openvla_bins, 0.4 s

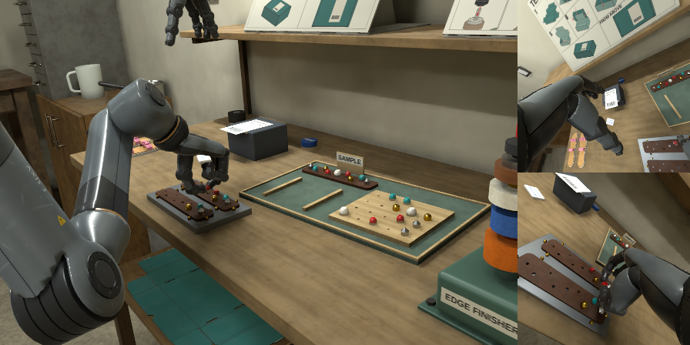R -95 36 910, 12 92 37, 79 -32 53, 1, tips 17 33 107, 25 56 110, 6 45 63, -14 43 56. L -134 -272 954, 8 93 35, -57 33 -75, 96, tips 17 13 122, 29 -106 123, 6 -107 125, -18 -107 121. Camera 392, -8 -93 -35

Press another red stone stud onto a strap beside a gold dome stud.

106 137 137 129 131 128 0 128 128 128 128 128 128 128 128 128 128 128 128 128 128 128 128 128 128 255 128 128 128 128 128 128 128 128 128 128 128 128
